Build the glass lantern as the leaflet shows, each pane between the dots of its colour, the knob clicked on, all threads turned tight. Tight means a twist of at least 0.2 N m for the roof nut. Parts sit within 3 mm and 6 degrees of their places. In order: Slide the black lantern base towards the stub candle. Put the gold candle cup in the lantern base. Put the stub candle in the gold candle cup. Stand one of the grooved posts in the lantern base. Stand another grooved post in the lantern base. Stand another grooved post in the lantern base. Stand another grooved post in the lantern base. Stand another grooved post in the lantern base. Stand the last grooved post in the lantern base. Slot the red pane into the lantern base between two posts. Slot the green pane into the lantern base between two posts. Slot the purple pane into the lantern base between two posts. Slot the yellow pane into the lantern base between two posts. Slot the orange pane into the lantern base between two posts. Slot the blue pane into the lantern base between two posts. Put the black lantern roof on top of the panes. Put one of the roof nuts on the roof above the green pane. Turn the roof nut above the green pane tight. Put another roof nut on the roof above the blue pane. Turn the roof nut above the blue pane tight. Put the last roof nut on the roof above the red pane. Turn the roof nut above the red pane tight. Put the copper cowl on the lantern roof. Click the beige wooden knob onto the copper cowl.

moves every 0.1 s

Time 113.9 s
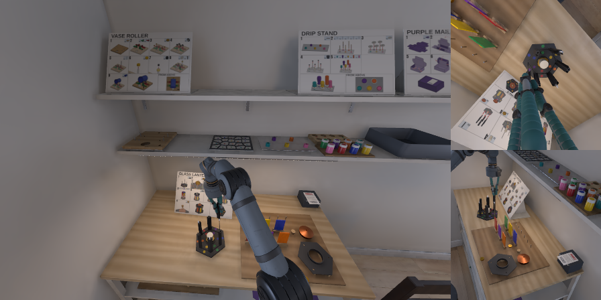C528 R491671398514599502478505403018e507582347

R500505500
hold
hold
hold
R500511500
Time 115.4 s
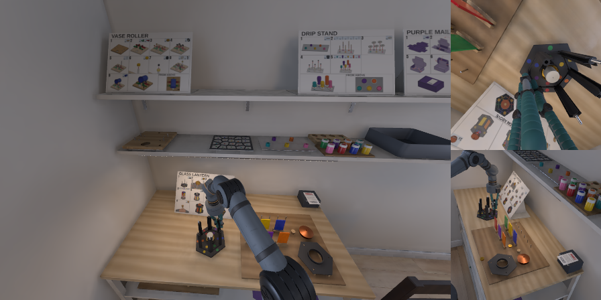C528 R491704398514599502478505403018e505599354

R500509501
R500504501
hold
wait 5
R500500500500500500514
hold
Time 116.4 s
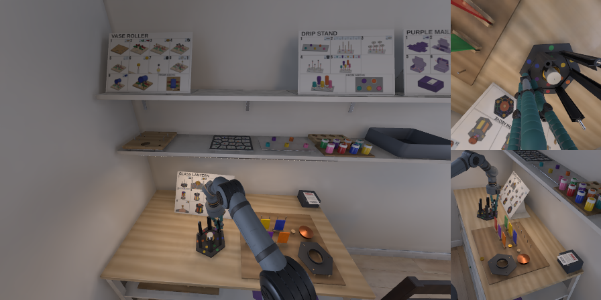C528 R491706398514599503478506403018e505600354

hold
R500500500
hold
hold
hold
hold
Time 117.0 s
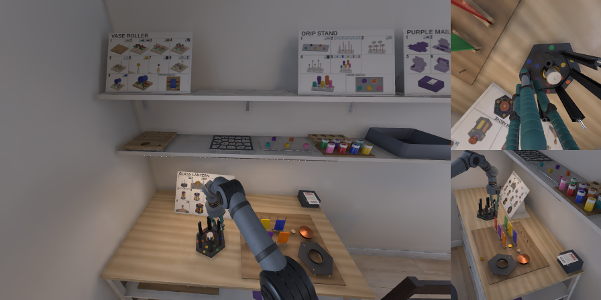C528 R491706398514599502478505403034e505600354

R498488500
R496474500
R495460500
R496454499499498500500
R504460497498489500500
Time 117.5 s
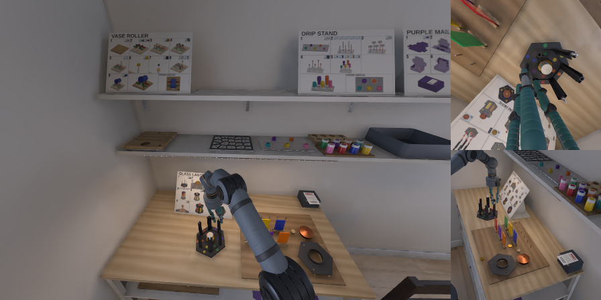C528 R490690398513599503479505402034e505591351

R514473495497479500500
R522487493495471501500
R526496492494466502500
R528502492495465502500
R527503492496465502500
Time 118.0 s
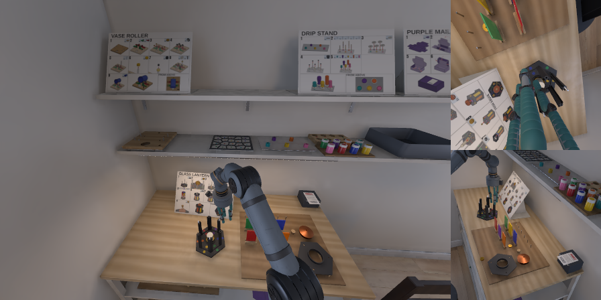C528 R501683394510599502532499405034e516581348

R528503492496464502500
R528504492496464502500
R527505492496464502500
R527505492497464502500
R527505492497464502500
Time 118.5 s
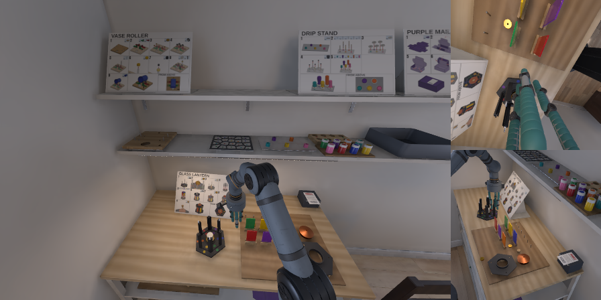C528 R517686389505600502588496453034e529576346

R528505492497464502500
R528505492498464502500
R527505492498464502500
R525504492499466502500
R523504493499469502500
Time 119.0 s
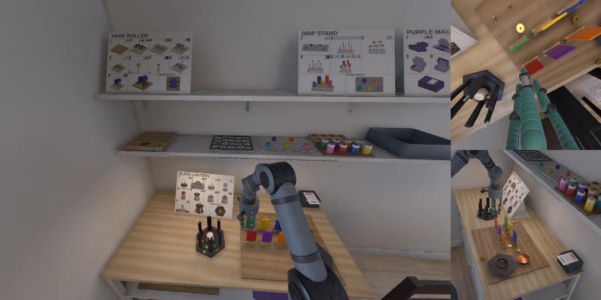C528 R532689385501600502598499518034e541574345

R519503495499474501500
R515503496499480501500
R510502497500487501500
R506501498500492501500
hold
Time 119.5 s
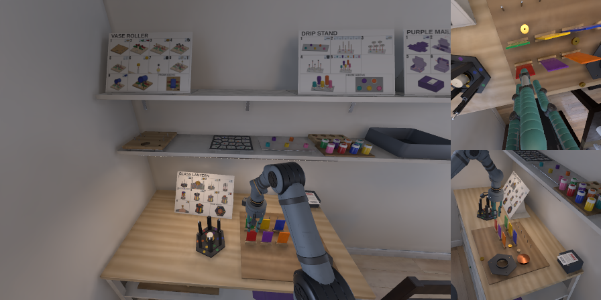C528 R538690384499600502589500545034e547573344

R501500500
hold
hold
hold
R499509498
R499517497
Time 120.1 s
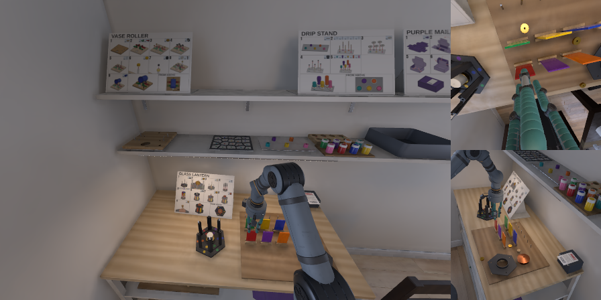C528 R538692383499600501589500545034e547574345

R499522498
R500523500
R500519501
R500512501
R500505500
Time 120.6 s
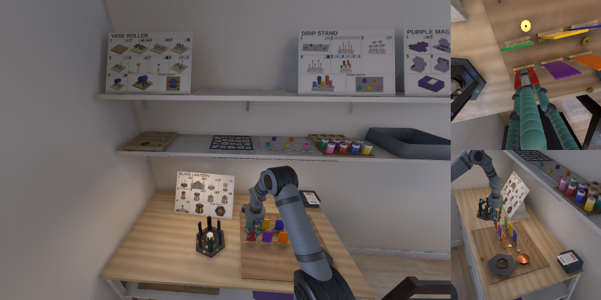C528 R538701383499600501589500545034e546580349

hold
R500500500
R500500500500500500466
hold
R500500500
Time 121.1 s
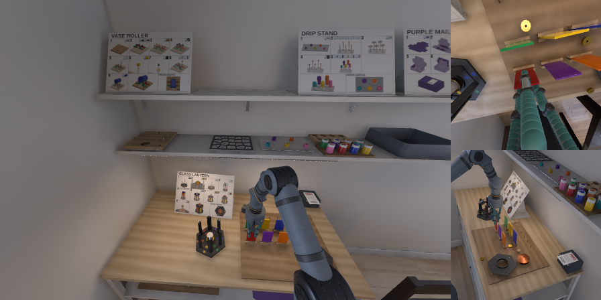C528 R538702383499600501589500545022e546581349

hold
hold
hold
hold
hold
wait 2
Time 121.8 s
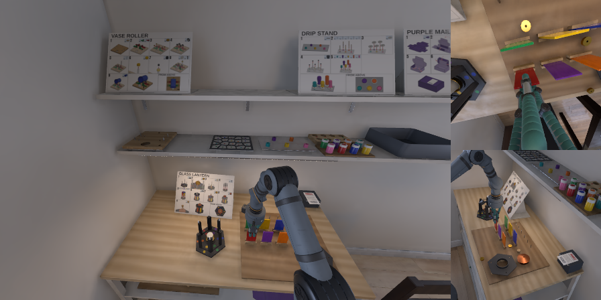C528 R538702383499600501589500545009e546581349

R500488500
R497475501
R485467503500496500500
R472465507500491499500
R461465510500488499500
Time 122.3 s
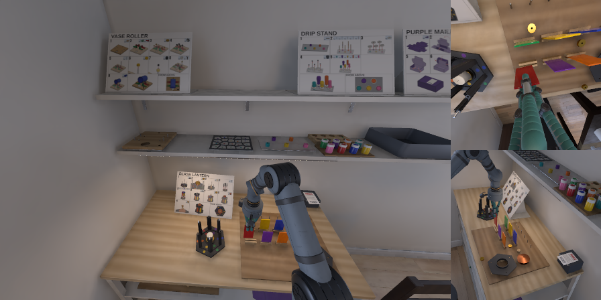C528 R531689385499600502586500550009e543574344

R457467510499487499500
R456468510500486500500
R457468510500486500500
R457469510500486500500
R455470511500486500500
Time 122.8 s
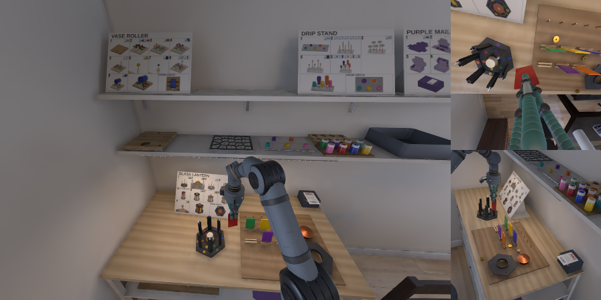C528 R511673389499600501573500569009e529571342

R452477512500486500500
R450485512500487500500
R448493513501487500500
R448499512501487500500
R452501511501488500500
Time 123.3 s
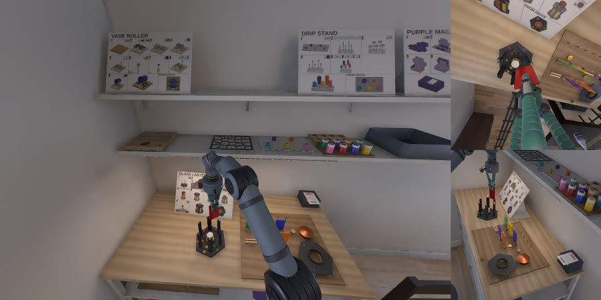C528 R481663396500600500551500586009e510580346

R460501510501489500500
R474506507501492501500
R485511504501494501500
R495511503
R499508501
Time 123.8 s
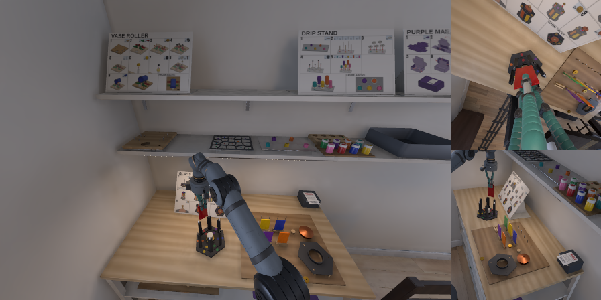C528 R468667399499600501538499592009e500590348

R500505500500500500500
hold
R500500500
hold
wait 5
R500501500
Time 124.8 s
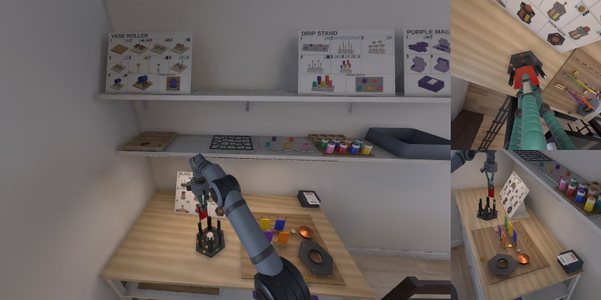C528 R468668399499600501538499592009e500591349

R500503501
R500504501
R500504501
R500504500
R500504500
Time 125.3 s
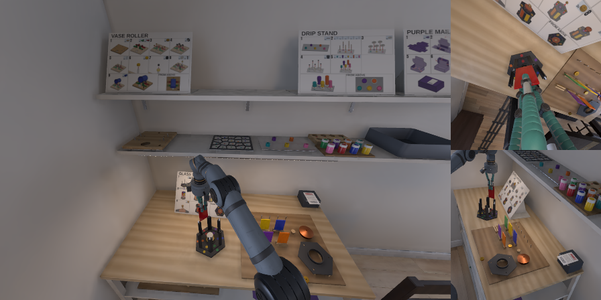C528 R468670399499600501538499592009e500592349

R500504500
R500504500
R500503500
hold
hold
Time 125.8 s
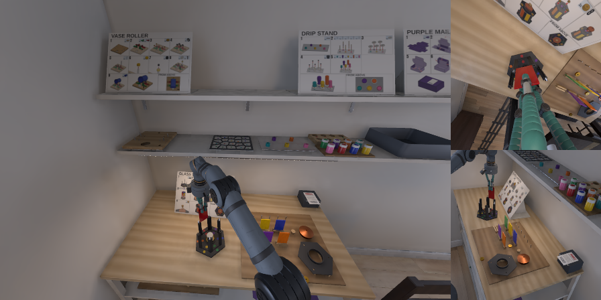C528 R468672399499600501538499592009e500592349

hold
R500511500
R500523500
R500533500
R500538501
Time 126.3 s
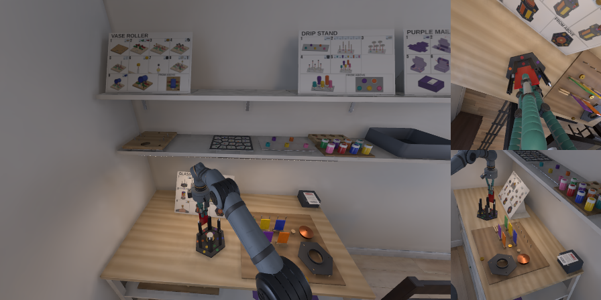C528 R468683399500600501538499592009e499596350

R500539501e501523506
R499535500
R500526500
R500517500
R500511500
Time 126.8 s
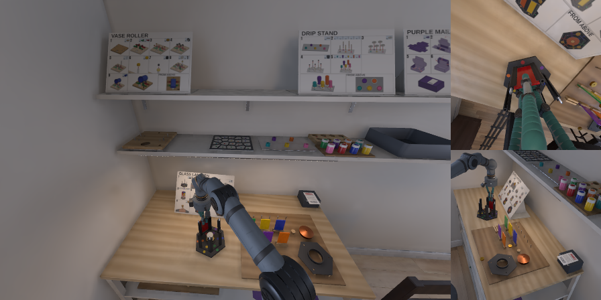C528 R468697400499600501538499592009e499605352

R500508500
R500504501
hold
R500501500
hold
R500501500500500500511
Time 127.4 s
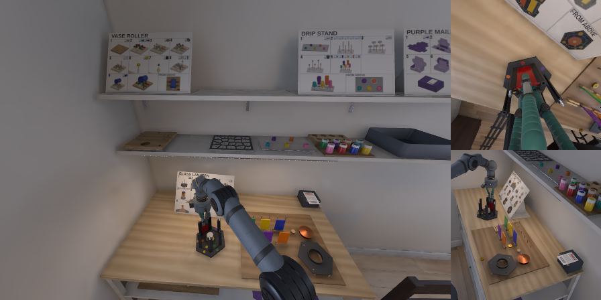C528 R468699400499600501538499592009e499607353

hold
hold
hold
hold
hold
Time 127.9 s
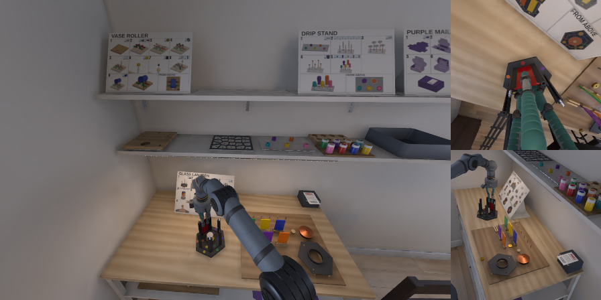C528 R468700400499600501538499592020e499607353

R500489500
R500477500
R501464500
R506460500499502500512
R523471501499507500500
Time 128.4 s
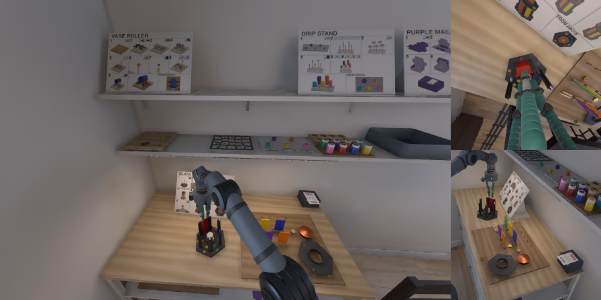C528 R470684400499600501540499591021e501598351

R541489502500512499500
R552498503500514500500
R552499503499514500500
R551500502499514500500
R549502502499515500500
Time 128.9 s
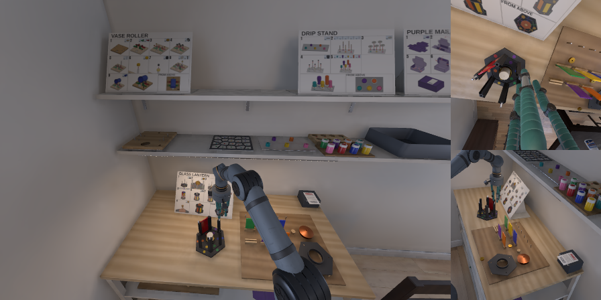C528 R497683401499600501563500578032e519587351

R550505503500515500500
R551507503500514500500
R551508502500514500500
R549508502500514500500
R545508502499513500500
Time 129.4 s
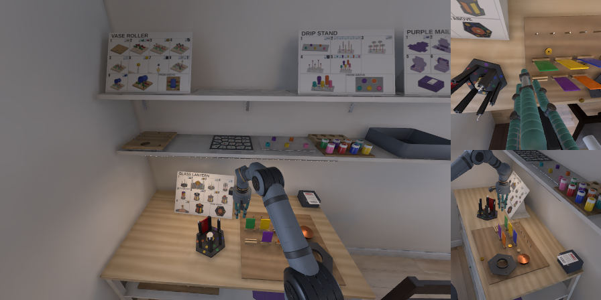C528 R522687402499600502580500560032e537584353

R540507502499512499500
R532506502500510499500
R525504501500507500500
R516503500500504500500
R510502501500503500500
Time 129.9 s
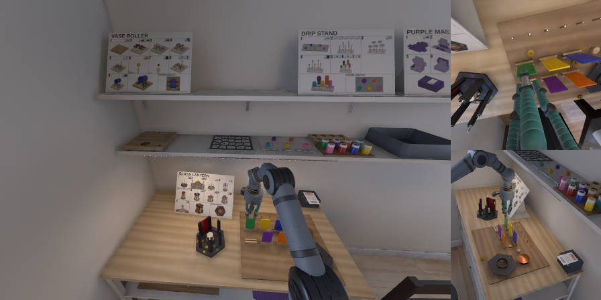C528 R538690403499600501589500546032e546585354

R504501501
hold
hold
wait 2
R499508499
R499517499
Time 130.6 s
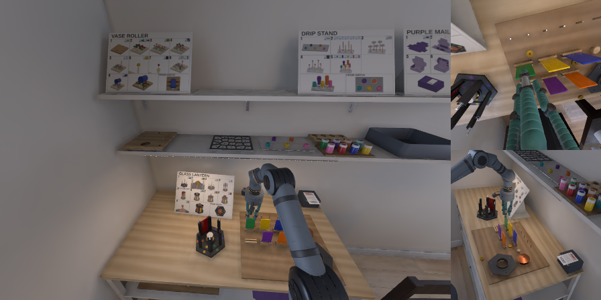C528 R539691403499600501589500545032e547586354

R499523499
R500523500
R500519499
R500512500
R500505500
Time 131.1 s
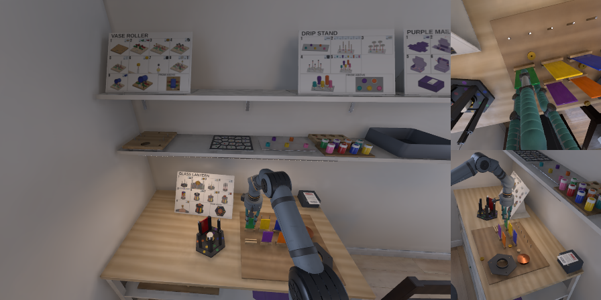C528 R539702403499600501589500545032e546592357

R500501500
hold
R500500500500500500468
hold
hold
hold
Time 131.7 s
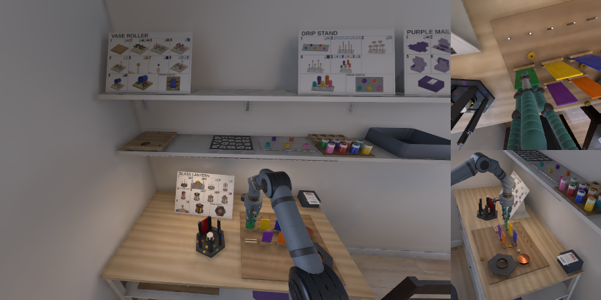C528 R539702403499600501589500545018e546592357

hold
hold
hold
hold
hold
hold
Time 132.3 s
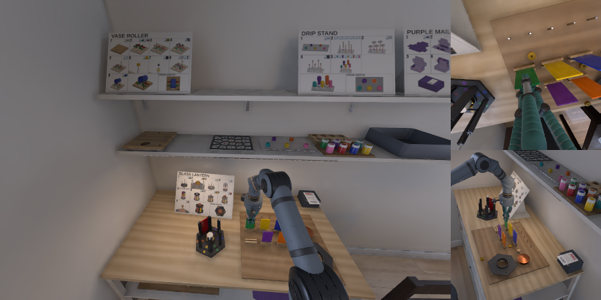C528 R539702403499600501589500545009e546592357

R500488500
R498476499500499500500
R487468492500494500500
R474466486500489499500
R464467482500486499500
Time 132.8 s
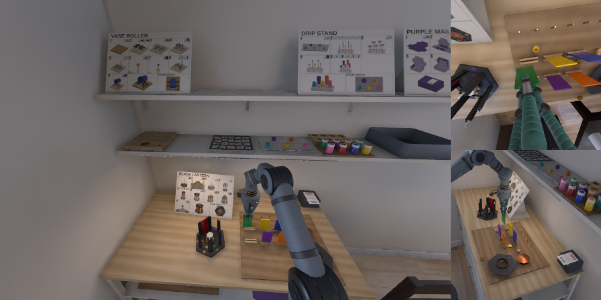C528 R531688399499600502584499554009e544583352

R460469480499485499500
R460470479499485500500e481482481
R460470479499484500500e482484480
R461471478499484500500
R458473478499484500500
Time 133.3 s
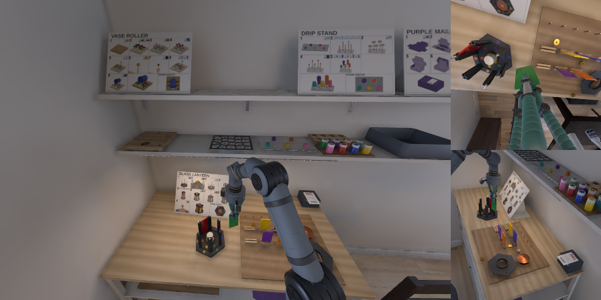C528 R512673389499600502567499575009e533571341

R456478478500484500500
R456484477500485500500
R461489479500487500500
R466492482499488500500
R477500489499491500500
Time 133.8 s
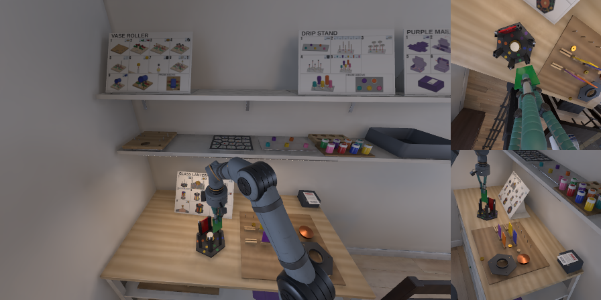C528 R490664377499600502544499590009e522567333

R487508494500494500500
R495511497500496500500
R499509499
hold
R501501500
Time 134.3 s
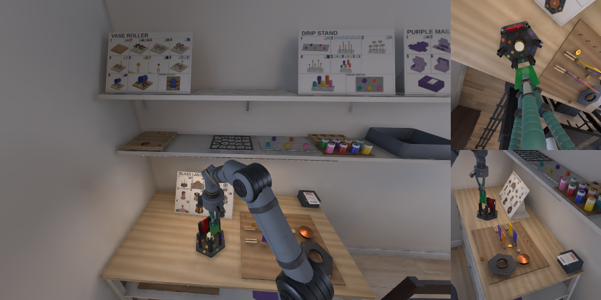C528 R487669375500600501538499592009e519569333

hold
hold
hold
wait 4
R500501500
R500503500
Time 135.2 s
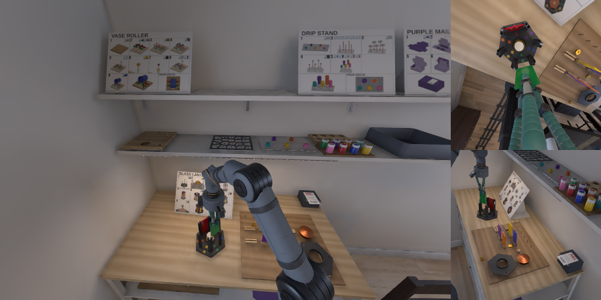C528 R487669375500600501538499592009e519569333

R500504499
R500504499499500501500
R500504500
R500504501
R500504500
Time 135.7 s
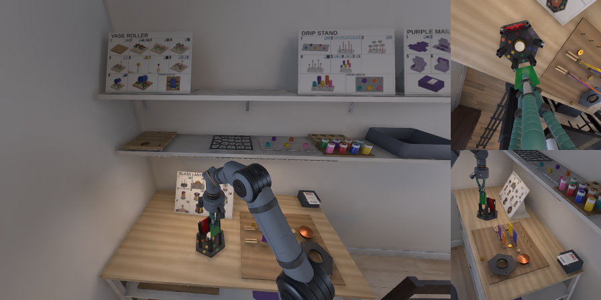C528 R487671375499600500538500592009e518570334

R500503499
R500502500
hold
R500500500
hold
hold
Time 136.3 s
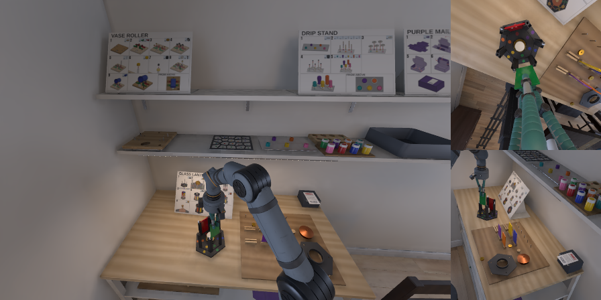C528 R487672375499600500538500592009e518570334

R500511500
R500523500
R500533501
R500538501
R500539500
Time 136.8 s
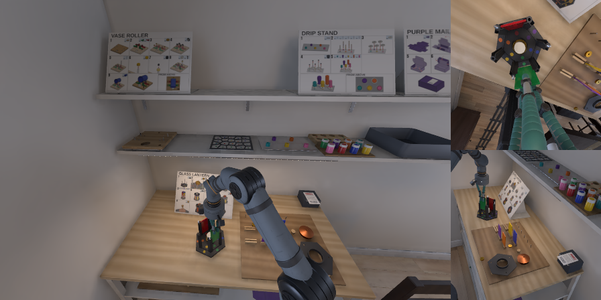C528 R487685375499600500538501592009e515577339

R501536500501500500500
R500526500
R500518499
R500511499
R500507500
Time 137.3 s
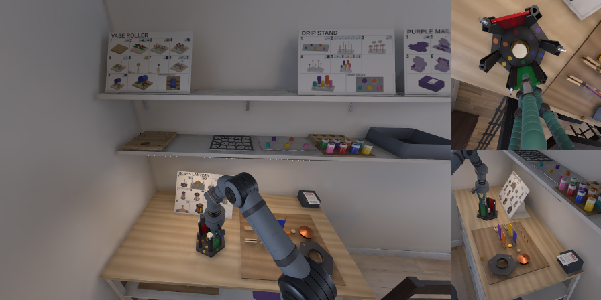C528 R487698375499600501539500592009e513584342

R500504500
hold
hold
R500501500500500500511
hold
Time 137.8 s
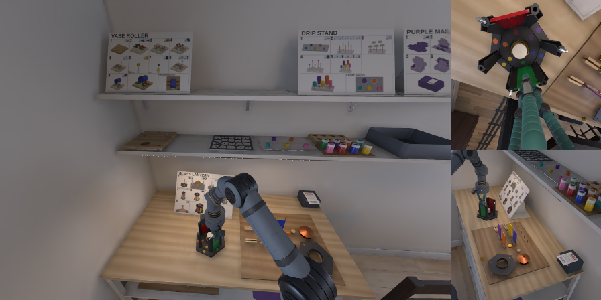C528 R487700375499600501539500592009e512585343

hold
hold
hold
hold
hold
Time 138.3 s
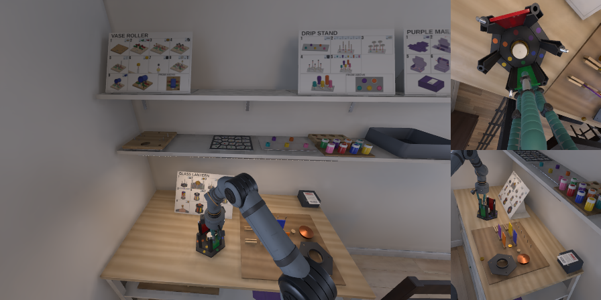C528 R487700375499600500539500592020e512585343

hold
R500488500
R500476500500500500512
R502464500
R507459501500502500500
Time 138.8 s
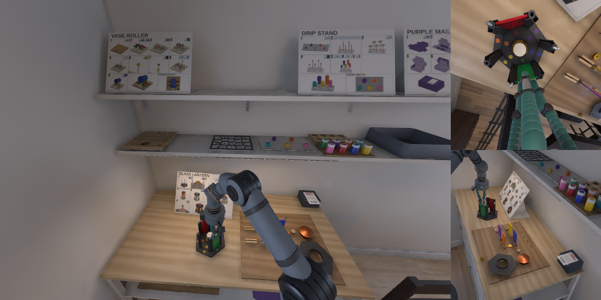C528 R487690375499600501538500592024e515579340

R525473502500507500500
R543494504499512499500
R552504505499514500500
R553505506500515500500
R552505505500515500500
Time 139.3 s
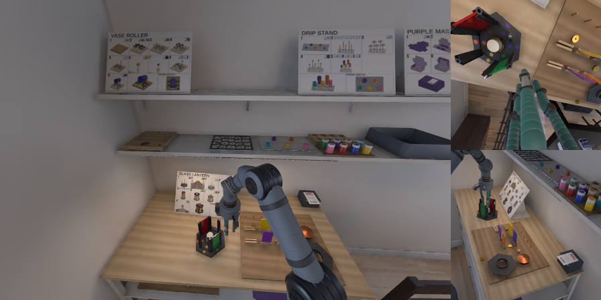C528 R508685377499600501557500582032e530572339

R552504504500514500500
R552504504500514499500
R552505505499514499500
R551505505499514500500
R551505504500514500500
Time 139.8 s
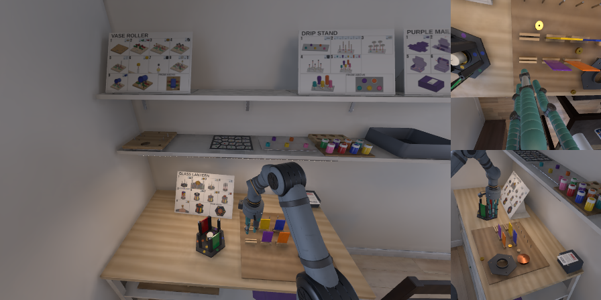C528 R534687380499600501575500566032e548572341

R547504504500513500500
R542504504500512499500e528505500
R533503503500510499500
R527503502501507500500
R518502502501505500500
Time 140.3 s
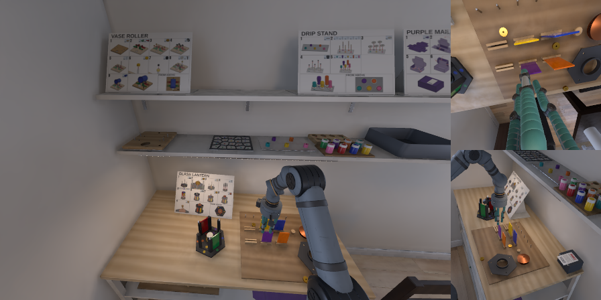C528 R557690382499600501588500547032e562574341

R510501501500503500500
R504500501
hold
hold
R500500500
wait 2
